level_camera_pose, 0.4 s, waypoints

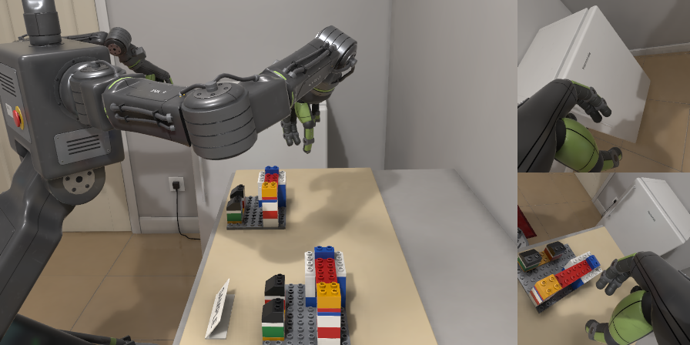R 69 313 957, 0 100 -1, -40 1 92, 41, tips 15 18 124, 24 75 125, 6 75 125, -10 40 66, -21 39 59. L -326 340 1514, 0 100 1, -78 0 -63, 42, tips 15 -18 124, 23 -75 125, 6 -75 125, -10 -40 66, -22 -39 59. Base. Camera 1312, -2 36 93, 100 5 0
R517578489500600499460501592041t500500500i500500500m500500500r500500500l500500500 L419585628500600501422500437042t500500500i500500500m500500500r500500500l500500500 B500500500

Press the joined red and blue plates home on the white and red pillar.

R519573486500600500484500599041m500501501
